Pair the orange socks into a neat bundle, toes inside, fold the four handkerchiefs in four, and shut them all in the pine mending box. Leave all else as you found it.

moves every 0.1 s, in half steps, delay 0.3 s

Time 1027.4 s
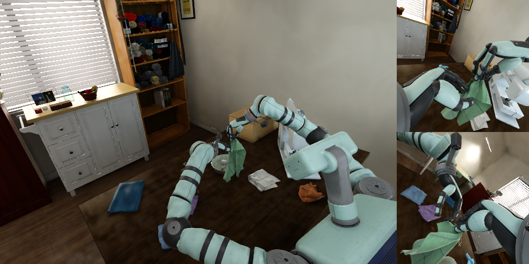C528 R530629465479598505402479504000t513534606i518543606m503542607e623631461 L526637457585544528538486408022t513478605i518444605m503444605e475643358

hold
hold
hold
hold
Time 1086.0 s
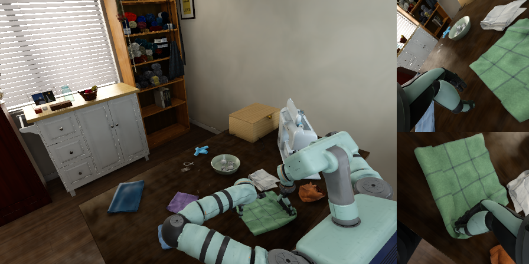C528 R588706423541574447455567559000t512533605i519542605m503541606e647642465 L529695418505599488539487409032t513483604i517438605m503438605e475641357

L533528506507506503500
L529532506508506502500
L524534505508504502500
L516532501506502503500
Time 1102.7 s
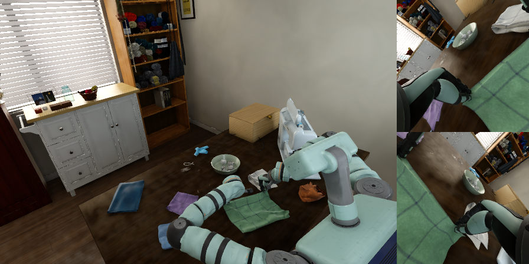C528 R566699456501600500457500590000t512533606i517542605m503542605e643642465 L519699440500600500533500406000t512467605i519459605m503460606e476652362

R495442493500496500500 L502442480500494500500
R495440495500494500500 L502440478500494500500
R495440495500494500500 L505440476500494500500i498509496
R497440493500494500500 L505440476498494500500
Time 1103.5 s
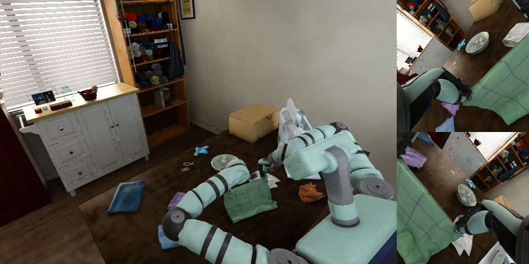C528 R564674454500600500449500586000t512533606i517542605m503542605e645628462 L519674432500600500541500409000t512467605i520460605m503459606e476635358

R503446486500494500500 L508446479500494500500
R503450486500496500500 L508448479498496500500
R503452486500496500500 L508450479498496500500
R505452487500496500500 L508454481500496500500
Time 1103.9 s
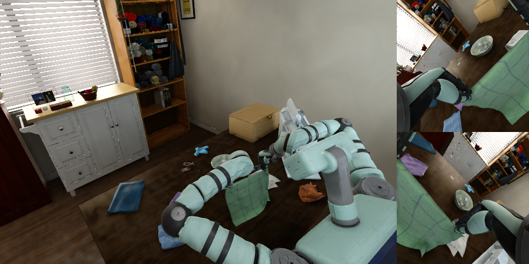C528 R563662452500600500446500584000t512533606i517542605m503542605e646622460 L521662427499600501545501411000t512467605i520460605m503459606e477626354

R505456485500496500500 L508456481500496500500
R505460487 L508460481500496500500
R504466489500498500500 L507466485
R503478493 L504478491
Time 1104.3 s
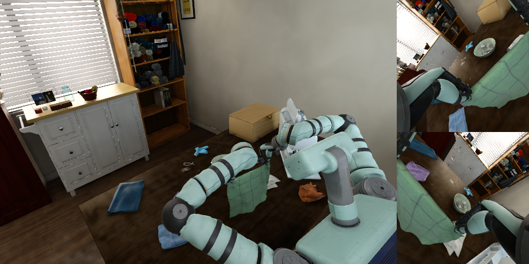C528 R564652449500600500443500582000t512533606i517542605m503542605e647617457 L522651423500600500547500412000t512467605i520460605m503459606e479619352

R503492496
hold
hold
hold
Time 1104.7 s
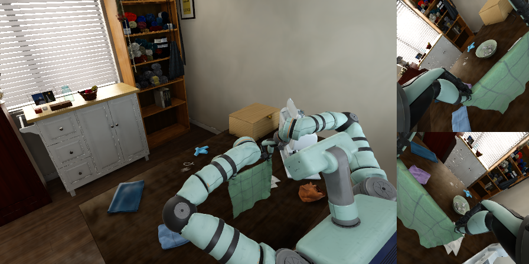C528 R565646447500600500442500581000t512533606i517542605m503542605e647614456 L523646421500600500549500413000t512467605i520460605m503459606e481615349

hold
hold
hold
hold
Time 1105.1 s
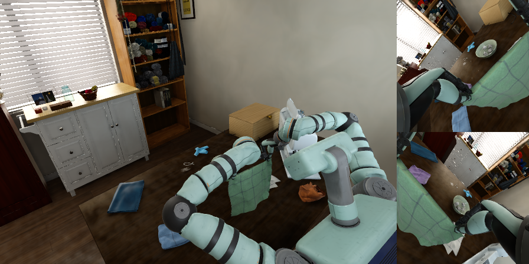C528 R565646447500600500442500582000t512533606i517542605m503542605e647614456 L523646421500600500549500413000t512467605i520460605m503459606e481615349

hold
hold
hold
hold
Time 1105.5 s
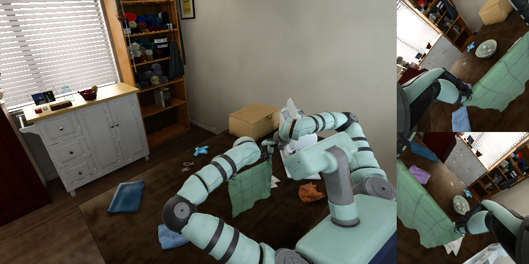C528 R565646447500600500442500582000t512533606i517542605m503542605e647614455 L523646421500600500549500413000t512467605i520460605m503459606e481615349

hold
hold
hold
hold
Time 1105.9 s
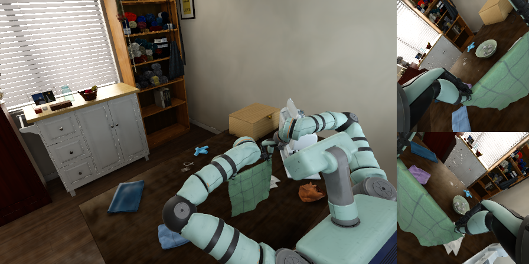C528 R565646447500600500442500582000t512533606i517542605m503542605e647614456 L523646421500600500549500413000t512467605i520460605m503459606e481615349

hold
hold
hold
R514498478496500497500 L514500478496498497500
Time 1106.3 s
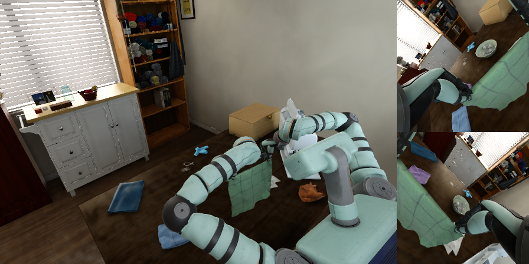C528 R565646447500600500442500582000t512533606i517542605m503542605e647614456 L523646421500600500549500413000t512467605i520460605m503459606e481615349

R526502458493500495500 L528502459491498496500
R529504455491500492500 L531504457489500496500
R526508462489500492500 L525508464489500494500
R517514475489500494500 L514514478489500494500
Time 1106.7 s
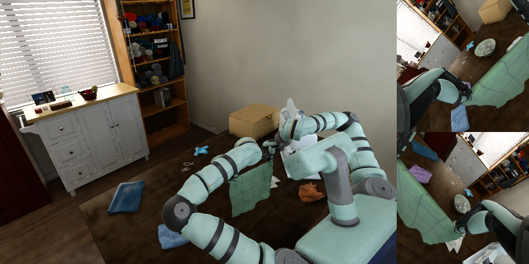C528 R566647444502600498442502581000t512533606i517542605m503542605e648613455 L525646418501600498549498413000t512467605i520460605m503459606e481614349

R506518489491500494500 L506518491491500494500
R497528506498500498500 L497528506498500498500
R488536518506500503500 L488536518507500503500
R483540525509500508500 L483540527509500506500
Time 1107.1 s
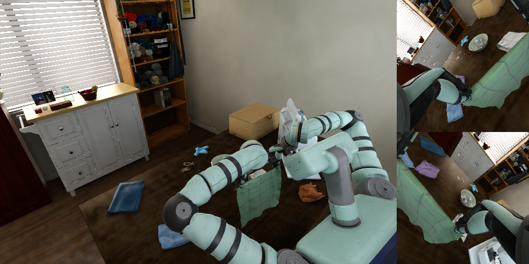C528 R571649437506599491442511581000t512533606i517542605m503542605e649611454 L529649411505599490549489414000t512467605i520460605m503459606e482612347

R480542531509500508500 L480542531509500506500
R477542534509500506500 L477542532509500506500
R477540534507500505500 L477538534507502503500
R477538536507500505500 L477536536507500503500
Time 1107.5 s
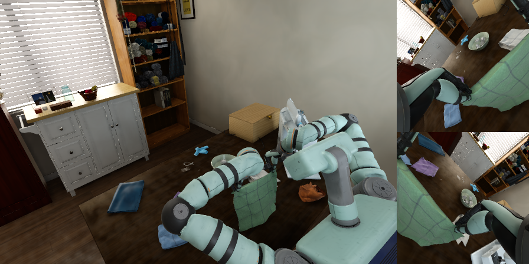C528 R568658442504600495442507581000t512533606i517542605m503542605e648616456 L526658416503600494549493413000t512467605i520460605m503459606e480617350

R477536536507500505500 L477538536509500506500
R476536538507500505500 L474538538509500506500
R474538538507500505500 L474538538507500503500
R474540538507500505500 L474538538507500503500
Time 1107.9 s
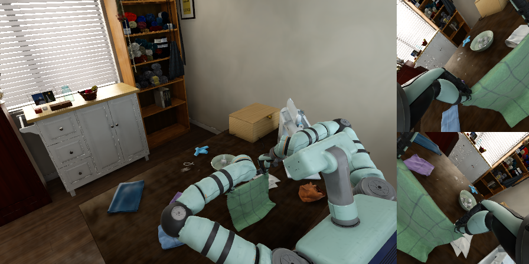C528 R562668451501600500442501582000t512533606i517542605m503542605e646623460 L521668425500600499549499413000t512467605i520460605m503459606e478625353

R476540538507500505500 L474540538507500503500
R477540536505500505500 L477540536507500503500
R477540534505500505500 L477540534507500503500
R479540533505500505500 L477542532506500503500
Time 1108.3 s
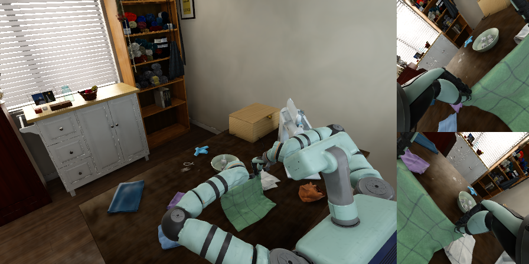C528 R557677460497600504442495581000t512533606i517542605m503542605e643631463 L515677434497600504549505413000t512467605i520460605m503459606e476633356

R479540533506500503500 L477540532506500503500
R479540533506500503500 L479540533506500503500
R480540531505500505500 L480538531506500503500
R480538529 L480536529506500503500
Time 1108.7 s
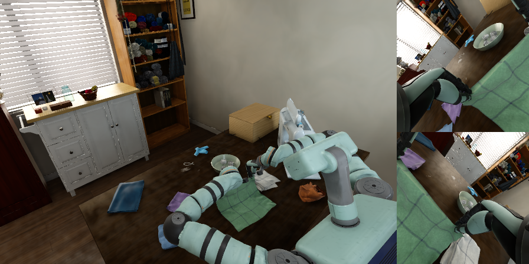C528 R551687468495600508442491581000t512533606i517542605m503542605e641640465 L510687442495600508549510413000t512467605i520460605m503459606e476641359

R482534529504500503500 L480536529506500503500
R483532527506500503500 L483534527
R483532527 L483532525504500501500
R483530525504500503500 L483528525504500501500
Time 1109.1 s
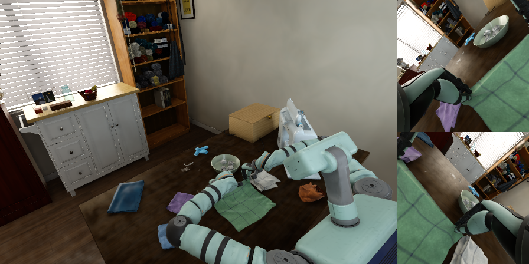C528 R547696476493599510442487581000t512533606i517542605m503542605e638647466 L505696450493599511548513413000t512467605i520460605m503459606e476649362

R485526524 L485526524504500503500
R488524522504500503500 L486526522
R488520520 L488522520504500501500
R492512509 L494510511
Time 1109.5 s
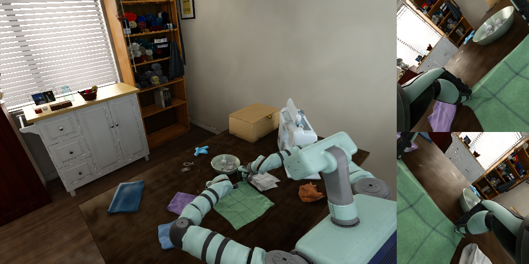C528 R543704482492599513443485580000t512533606i517542605m503542605e635653466 L501704456492599513548515414000t512467605i520460605m503459606e478655365

R500502502
R502496498 L501496496
hold
hold
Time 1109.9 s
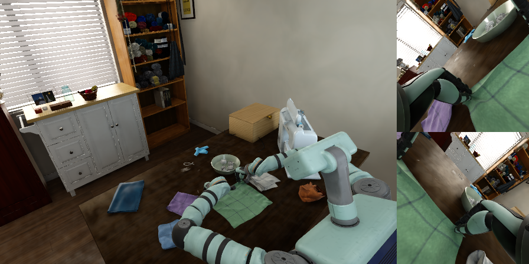C528 R540708486491599514443483580000t512533606i517542605m503542605e632657465 L499708460492599515548517414000t512467605i520460605m503459606e479658367

R500496500t502516495 L500496500
R498496502t502510496i500496498m500501499 L500496502498500500500t501492497i497503498m500500498
R498496502498500500500t501499499i501506501m500508500 L499496504t501502499i498494501m500491500
R498496502t501491499i501513501m500512500 L497496504498500500500t501510499i498486500m500488500
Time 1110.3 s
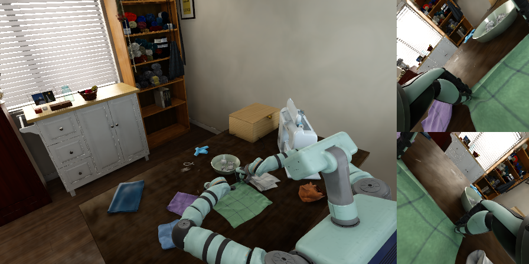C528 R540708486491599514443483580000t512533606i517542605m503542605e632657465 L499708460491598515548517414000t512467605i520460605m503459606e479659366

R497494504498500498500t501490499i500514501m500512501 L497494504t501511500i499485500m500487500
R497494504t501491499i500514499 L497494504498500500500i499489500
R500496502498500500500i500505499 L498496502i500495500
R500496502498500500500t500499500 L500496502498500498500t500501500
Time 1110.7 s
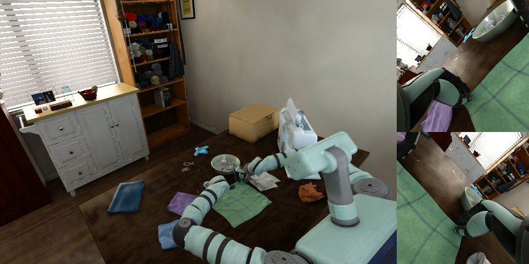C528 R540708487491599513443484580007t512529605i518548607m503550605e632657465 L498708461492599513548516414007t513471604i518451605m503450606e479658367

Li500501500
hold
hold
R502480498498500498500t500495500i500505500m500505500 L503480496498500500500t500506500i500494500m500495500
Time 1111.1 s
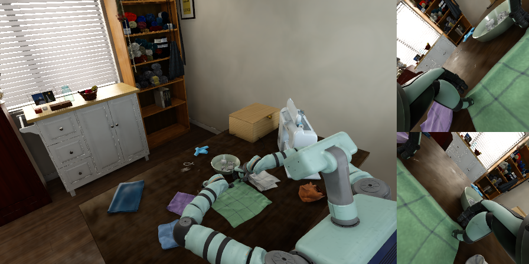C528 R539708488492599512443486581020t513523604i518556606m503555606e631656465 L497708462493599512548514414021t513477604i518444605m503444605e480658368

R503464496494500497500t500493500i500506500m500507500 L503464496496500499500m500494500
R503458494494500497500t500494500 L503458494494500497500
R506462491495500495500 L506462491493500495500t500503500
R511470484495500495500 L511468484493500497500i500499500
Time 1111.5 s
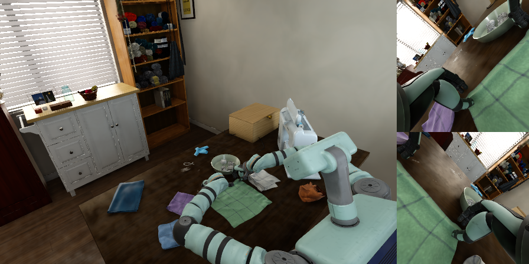C528 R539705487493599510443488581024t512521605i518558606m503558606e631656465 L498705462493599511548513413025t512479604i518442605m503442605e480657368

R519476475494500497500 L519476473494500497500
R529480465493500495500 L530480463494500497500
R535482456493500495500 L533484455493498497500
R535490456495500495500 L533490455493500497500
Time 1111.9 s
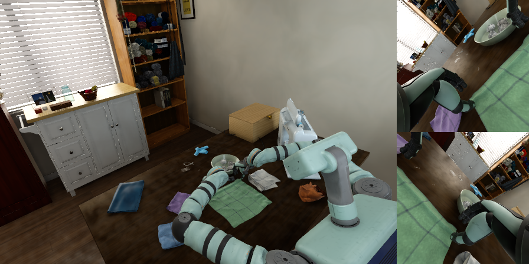C528 R541699485496600506442493581033t512517605i518562606m503562606e631651465 L499698459496600506549507413033t512483604i518438605m503438605e480652368

R532498459494500497500 L530498459494500497500
R528504463494500497500 L528504463494500497500
R525510466 L525510466
R520512469496500497500 L522512470496500497500
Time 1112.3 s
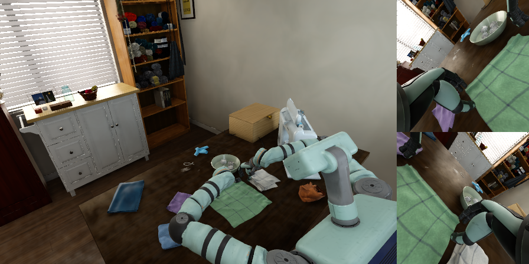C528 R548696476499600502442498581033t512517605i518562606m503562606e636647466 L506696449498600502549502413033t512484604i518438605m503438605e478649365

R517512475496500497500 L519512475
R511506484 L511506484
L503500493498500500500
L502498498
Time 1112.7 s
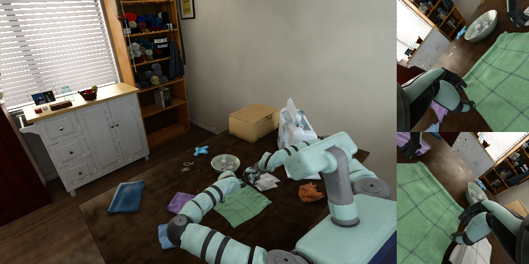C528 R553699469500600499442501581033t512517605i518562606m503562606e640647466 L511699442500600499549499413033t512484604i518438605m503438605e477649363

hold
R500500498 L500498498
R500510500e494504499 L500510498
R500522500 L500522500
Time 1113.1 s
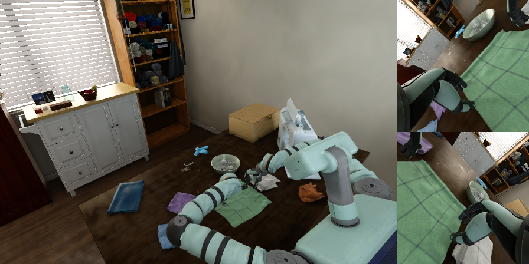C528 R554700467501600499442502581033t512517605i518562606m503562606e640647466 L512700441500600498549498413033t512484604i518438605m503438605e477649363

R500526500 L498528500
R498528500 L498528500
R498528502 L498528500
R500526500 L500524500
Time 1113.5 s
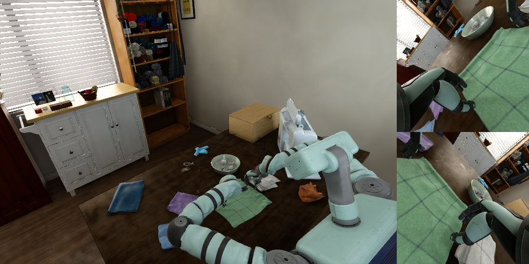C528 R554704468501600499442502581033t512517605i518562606m503562606e640648466 L512703441500600498549498413033t512484604i518438605m503438605e477650363

R500514498 L500514498
hold
hold
hold
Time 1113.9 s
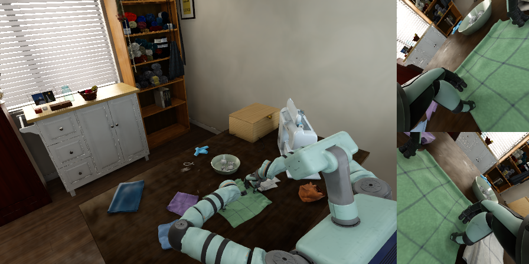C528 R553710468501600499442502581033t512517605i518562606m503562606e639652466 L511710442500600498549498413033t512484604i518438605m503438605e477655363

hold
R502500498 L502500500
R502502498
R500502498
R500502498 L501498496
hold
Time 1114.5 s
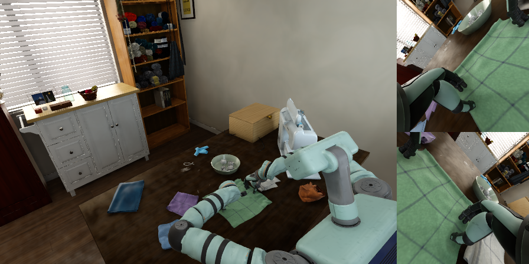C528 R553710468501600499442502581033t512517605i518562606m503562606e639653466 L511710442500600498549498413033t512484604i518438605m503438605e477655363

Rm501500500 L500500498
R500502498
hold
Ri500501500 L500498500
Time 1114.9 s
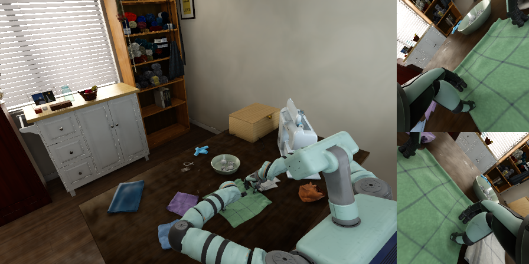C528 R553711468501600499442501581033t512517605i518562605m503562605e639653466 L511710442500600498549498413033t512484604i518438605m503438605e477656363

L500500500
hold
Rm500501500
L502498498m501499500
Ri500501500
R502502498t500505500i500496500m500496500 Lt500495500i500505500m500505500
Lm500505500
Rt500505500i500496500m500496500 Lt500495500i500505500m500505500
Rt500505500i500495500m500496500 Lt500496500i500505500m500505500
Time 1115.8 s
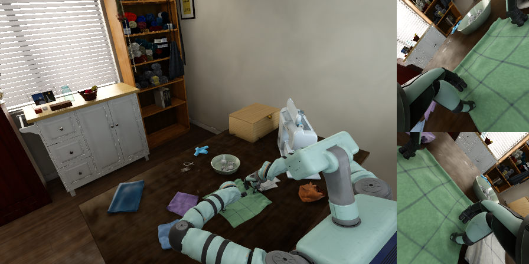C528 R553711468501600499442501581033t512516605i518562605m504562605e639653466 L511711442500600498549499413033t512484604i518438605m504438605e477656363

Rt500504500m500496500 Lt500496500i500505500m500505500
Rt500504500i500496500m500496500 L500500498t500496500i500505500m500505500
Rt500504500i500495500m500496500 Lt500496500i500505500m500505500
R500504498t500504500m500496500 Lt500496500i500505500m500505500
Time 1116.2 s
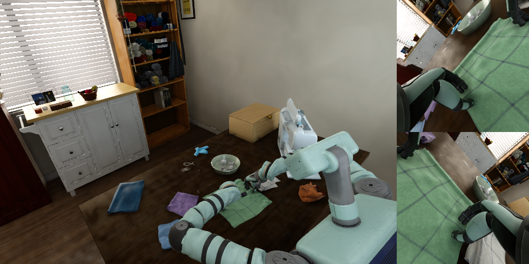C528 R553711468500600499442501581023t513522605i518558605m504558605e639653466 L511711442500600498549499413022t513478604i518443605m504444605e477656363

Rt500505500i500495500m500496500 Lt500496500i500505500m500505500
R502502498t500505500i500495500m500496500 Lt500495500i500505500m500505500
Rt500505500i500495500m500496500 L500502498t500495500i500505500m500505500
Rt500505500i500495500m500496500 Lt500495500i500506500m500505500
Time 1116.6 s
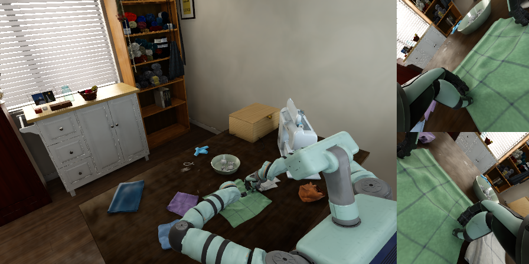C528 R553711468500600499442501581014t513526605i518553605m504553605e639653466 L511711442500600499549499413011t513474604i518449605m504450605e477656363

Rt500506500i500495500m500496500 Lt500495500i500506500m500505500
R500504498t500506500i500495500m500496500 Lt500495500i500506499m500505500
Rt500507499i500495499m500495500 Lm500506500
R500504500t500504499i500494499m500495500 L500502500t500493498m500503499
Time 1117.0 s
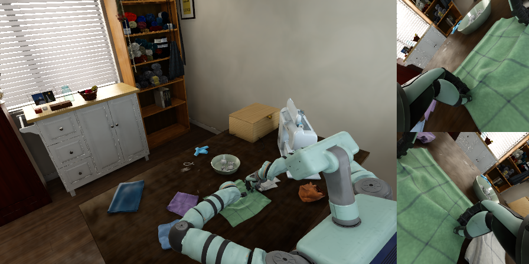C528 R553711468501600499442501581004t513531605i518548605m504548605e639653466 L511711442500600499549499413001t513469605i518455606m504456605e477656363

Rt501502499i500493499m500495500 Lt501487496i499508497m500505497
Ri500498500m500494500 Lt501483494i498510496m501506497
R502502498t501509498i499496499m500499499 L500500498
Rt501514496i499494498m500499498
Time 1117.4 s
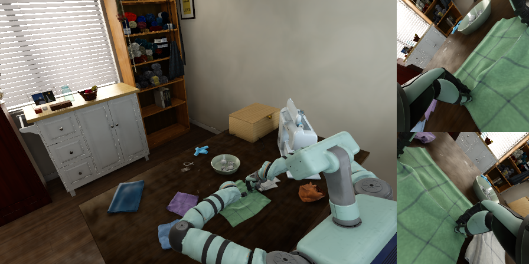C528 R553711468501600499442502581000t512533606i518545606m504543606e639653466 L511711442500600499549499413000t513469606i518458605m503459607e477656363

Rt501518494i499491496m500497497 Lm500505497
hold
Rt501517495
L500502500
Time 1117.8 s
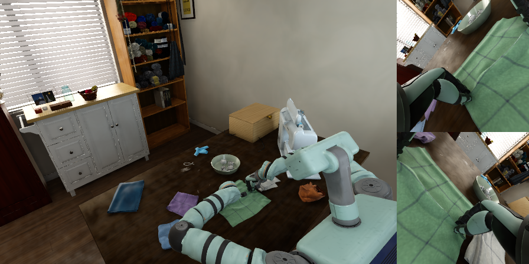C528 R553711468501600499442502581000t512533606i518544606m504542606e639653466 L511711442500600498549498413000t512469606i516458605m504459606e477656363

hold
R500504500
hold
hold
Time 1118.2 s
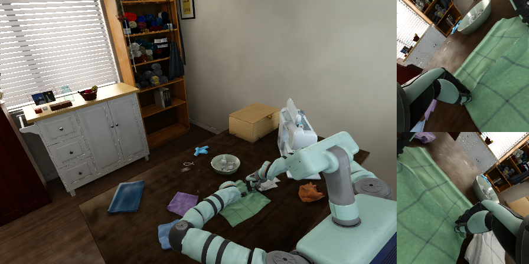C528 R553711468501600499442502581000t513534606i519544606m503542605e639653466 L511711442500600498549499413000t512469606i516458605m504459606e477656363

hold
hold
R500502500
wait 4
L500500498
hold
R502504498 L500502500
hold
R500502498
hold
